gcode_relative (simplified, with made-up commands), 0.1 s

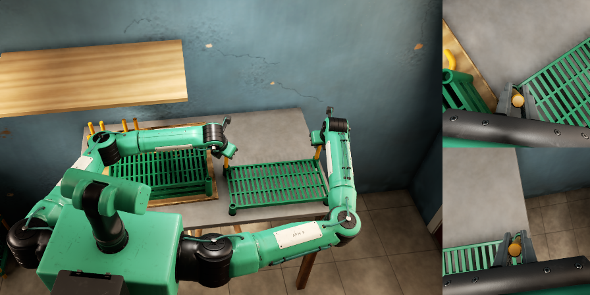R 700 -597 122, 42 10 -90, 22 -98 -1, 15. L 615 -242 125, 40 -21 -89, -50 -86 -2, 15. Base. Camera -440 -330 1363, 66 7 -75, 10 -99 0

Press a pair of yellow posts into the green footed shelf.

T1 G91 G1 X0.4 Y-0.8 Z-6.3 A0.0 B0.0 C0.0 S0.0
T2 G91 G1 X-0.3 Y0.2 Z-5.3 A0.0 B0.0 C0.0 S0.4
